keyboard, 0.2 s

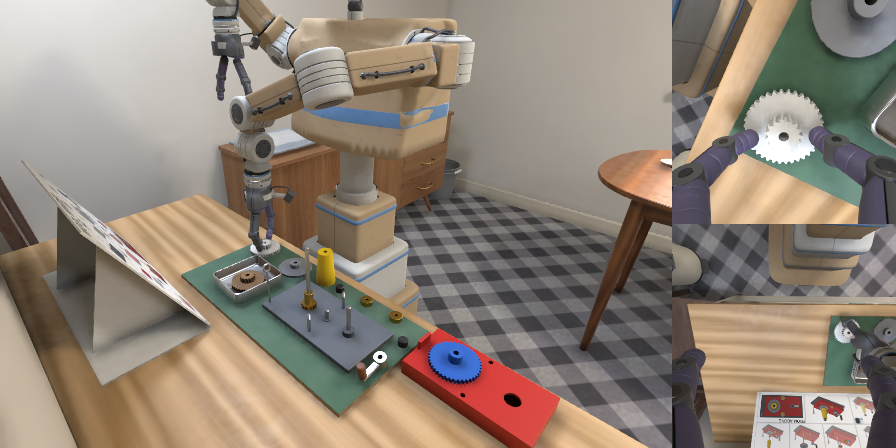R -253 184 1022, 0 100 0, 68 0 -73, 126, tips 0 -74 146, 0 74 147. L -177 485 839, 1 100 0, -22 0 -97, 41, tips 0 29 146, 0 -29 146. Base. Camera 522, 0 47 88, 100 0 0

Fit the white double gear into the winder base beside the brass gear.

L> f2
